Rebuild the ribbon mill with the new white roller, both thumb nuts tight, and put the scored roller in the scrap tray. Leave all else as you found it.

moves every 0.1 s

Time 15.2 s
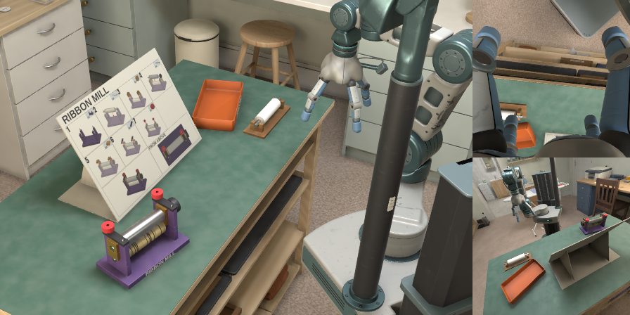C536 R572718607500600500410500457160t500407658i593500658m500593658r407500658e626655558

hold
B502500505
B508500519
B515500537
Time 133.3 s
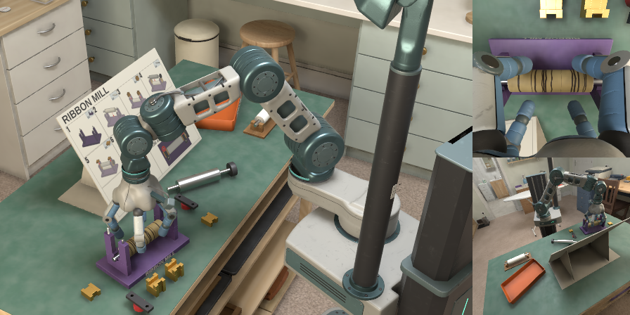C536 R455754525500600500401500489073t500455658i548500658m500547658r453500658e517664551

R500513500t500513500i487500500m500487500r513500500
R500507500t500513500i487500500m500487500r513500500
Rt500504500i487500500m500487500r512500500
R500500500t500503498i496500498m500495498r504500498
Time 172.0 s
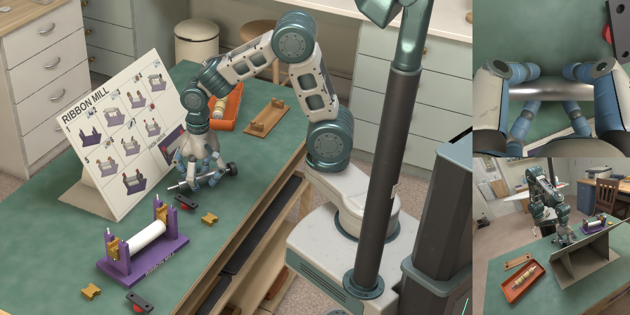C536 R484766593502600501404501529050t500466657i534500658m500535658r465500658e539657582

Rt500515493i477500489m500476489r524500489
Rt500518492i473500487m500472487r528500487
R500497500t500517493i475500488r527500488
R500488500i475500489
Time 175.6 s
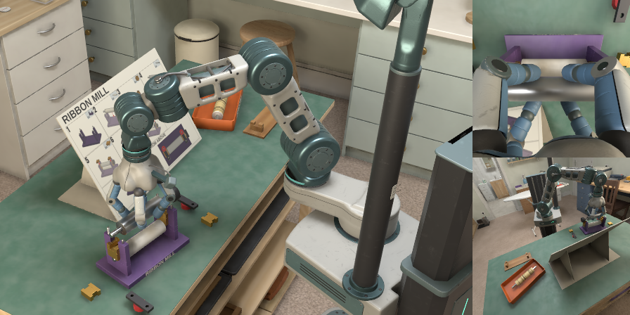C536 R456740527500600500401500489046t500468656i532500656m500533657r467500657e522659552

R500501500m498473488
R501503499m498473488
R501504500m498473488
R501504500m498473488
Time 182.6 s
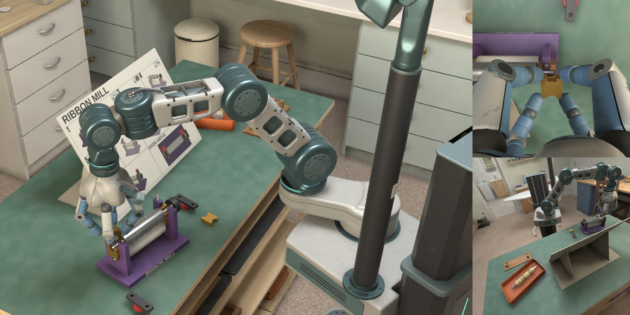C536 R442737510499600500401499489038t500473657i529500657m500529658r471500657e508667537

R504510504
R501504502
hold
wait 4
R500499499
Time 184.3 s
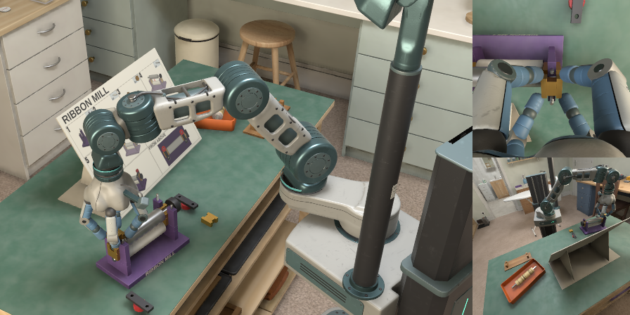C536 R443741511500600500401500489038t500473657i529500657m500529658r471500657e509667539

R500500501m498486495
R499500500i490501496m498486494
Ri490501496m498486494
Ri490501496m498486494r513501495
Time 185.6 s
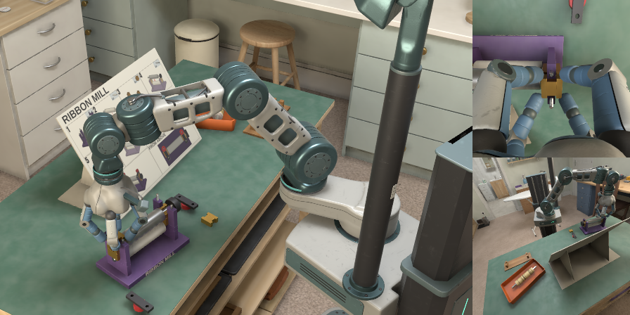C536 R443743511500600500401500489038t500473657i529500657m500529658r471500657e509667539

R501504500i490501496m498486495r513501495
R501504500i490501496m498486495r513501495
R500504500i490501496m498486495r513501495
R500504500i490501496m498486495r513501495
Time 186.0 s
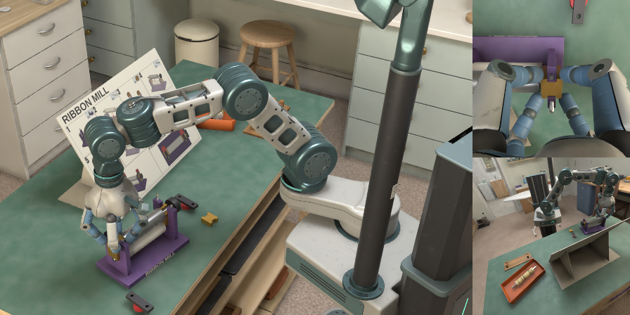C536 R443744511500600500401500489038t500473657i529500657m500529658r471500657e509667539

Ri490501496m498486495r513501495
Rt500507498i490501496m498486495r513501495
Ri490501496m498486495r513501495
Ri490501496m498486495r513501495
Rt500505498i493501497m498490496r509501496
Rt500501499i498500499m500497499r503500499
R500501500t500499500i501500500m500501500r499500500
R500500500t500497500i503500500m500503500r497500500
R500497500t500494500i505500500m500506500r495500500
R500488501t500481500i519500500m500518499r481500500
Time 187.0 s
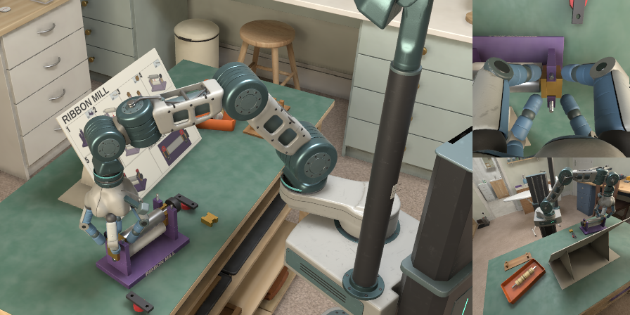C536 R443744510500600500401500489048t500467657i533500657m500534658r467500657e509667539

R503478503t500481500m500518499r481500500
R513471511i514500500r486500500
R523471520
R534481530m500502500
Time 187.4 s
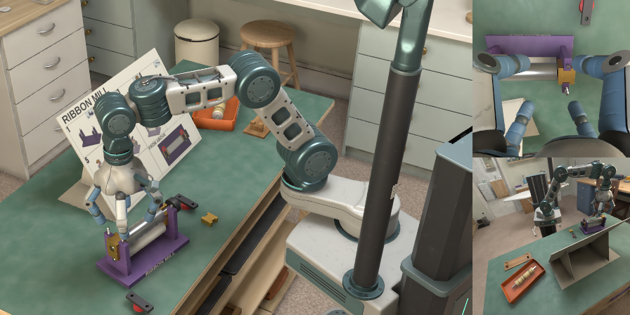C536 R450732517499600500401499489081t500450657i549500657m500550657r450500658e515662543

R539494535
R542502538
R543504538
R543505537500499499500
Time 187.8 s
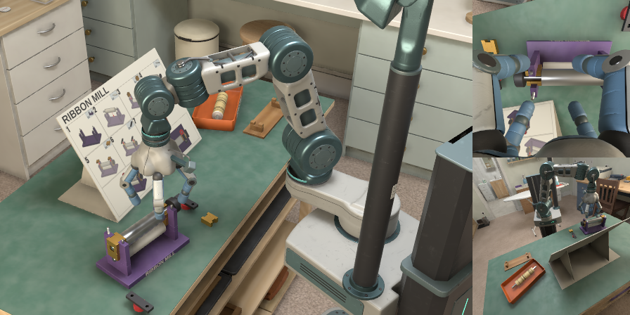C536 R467733533499600500401499489081t500450657i550500657m500550657r450500658e532655557

R542505537
R542505538
R541509537
R536520532
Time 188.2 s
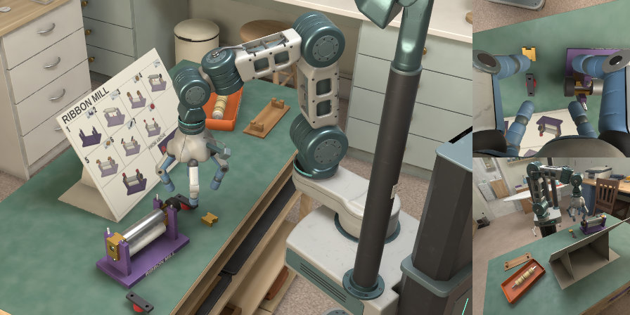C536 R485737549499600500401499488082t500450657i550500657m500550657r450500658e550651568

R529533526
R520543518
R512546511
R506539505
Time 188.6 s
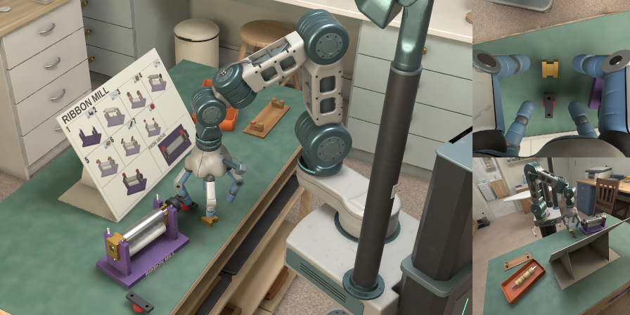C536 R492755556500600500401500488082t500450657i550500657m500550657r450500658e552651571

R502527502
R501514501
hold
hold
R500501500t500501500i499500500m500499500r501500500
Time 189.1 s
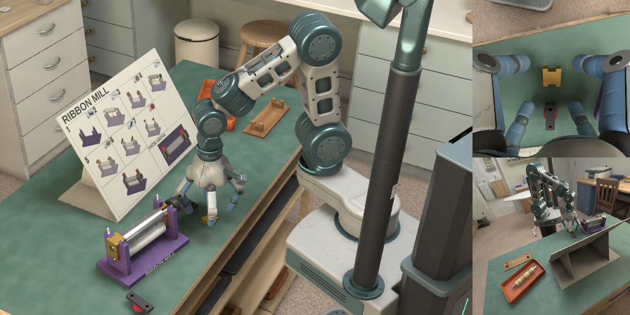C536 R492760556500600500401500488082t500450657i550500657m500550657r450500658e549652570

R500508500t500512500i489500500m500488500r512500500
R500515500
R499517499t500512500i489500500m500488500r512500500
R500515499t500512500i489500500m500488500r512500500
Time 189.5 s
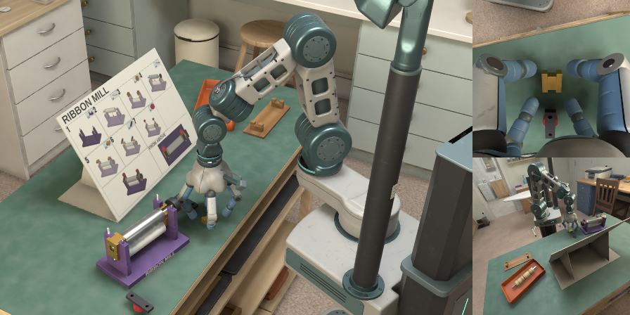C536 R492765556500600500401500488059t500462657i540500657m500539657r461500658e545653569

R500508500t500512500i489500500m500489500r512500500
Rt500510500i489500500m500488500r511500500
Rt500505500i496500500m500495500r506500500
Rt500501499i499500500m500499499r502500499
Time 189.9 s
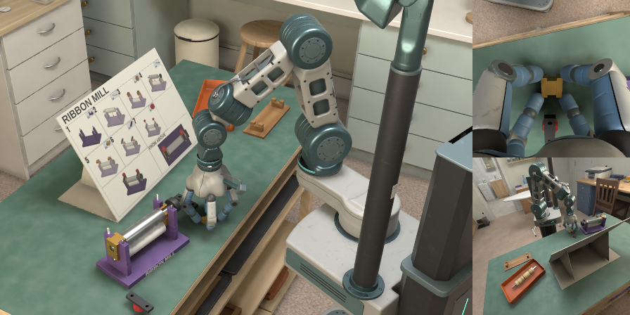C536 R492767556500600500401500488040t500472658i530500658m500530658r471500659e544653569

Rt500505498i495500498m500494497r507500497
R500498500t500508497i490500496m500489495r511500495
R500489500t500507497i492500496m500490496r510500496
R499477499i492500497
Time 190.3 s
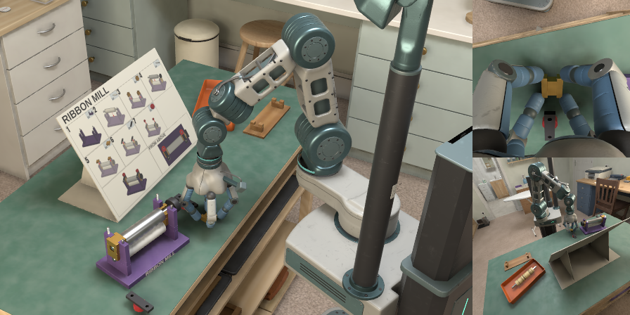C536 R492764556500600500401500488038t500473657i529500657m500530657r472500658e545653569

R497464498
R493455496500501500500i492500497m500490496r510500496
R485453491t500507498i490500497m500488496r511500496
R477455486t500508497i489500496m500487495r512500495
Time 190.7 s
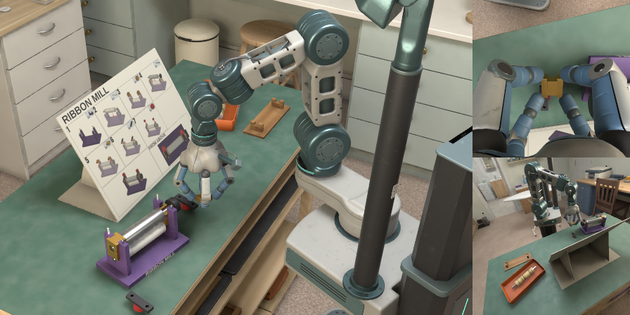C536 R488746553499600500401499489038t500473657i529500657m500530657r472500657e552651571

R468463481r513500495
R462471477
R458482475
R460492476
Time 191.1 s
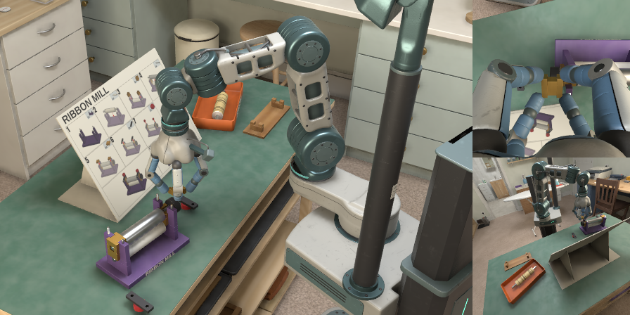C536 R472735543500600500401500489038t500473657i529500657m500530657r472500657e541653564

R472505483
R486514491
R495512497
hold
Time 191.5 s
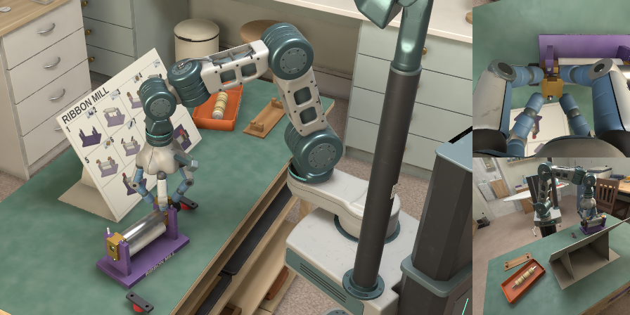C536 R466739540500600500401500489038t500473657i529500657m500530657r472500657e533655560

hold
hold
hold
R501502501
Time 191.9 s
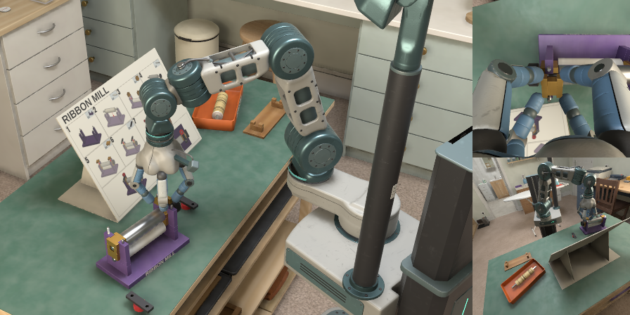C536 R466739540500600500401500489038t500473657i529500657m500530657r472500657e533655560

R503503502
R503503503
R502502501
R501502500
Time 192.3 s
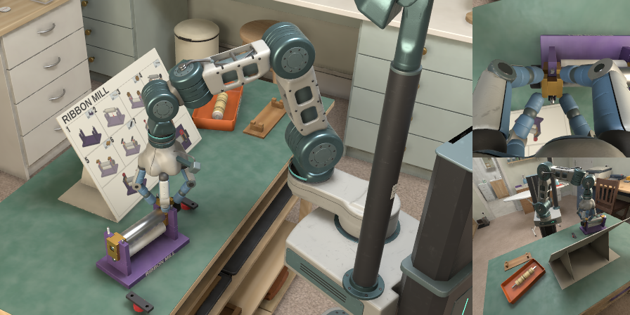C536 R467740540500600500401500489038t500473657i529500657m500530657r472500657e534654560

R500501501
hold
R499500501
R499500500
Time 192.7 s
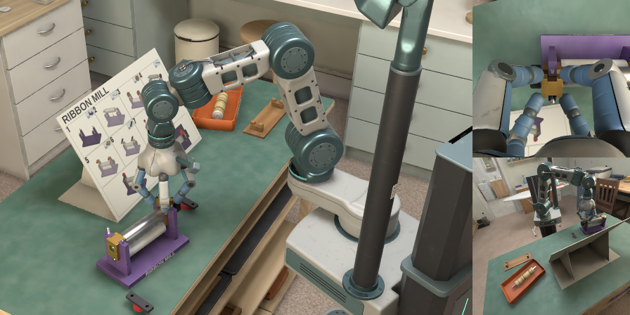C536 R467741541500600500401500489038t500473657i529500657m500530657r472500657e533655560

R500500499
R501500499
hold
R501500500
hold
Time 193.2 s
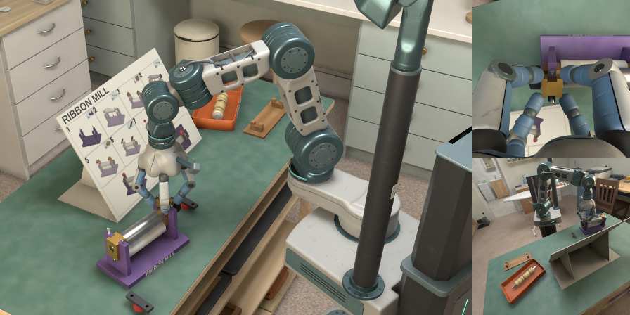C536 R467741540500600500401500489038t500473657i529500657m500530657r472500657e533655560

R500501500
R500502500i488501495r512501495
R500503500
R500504500
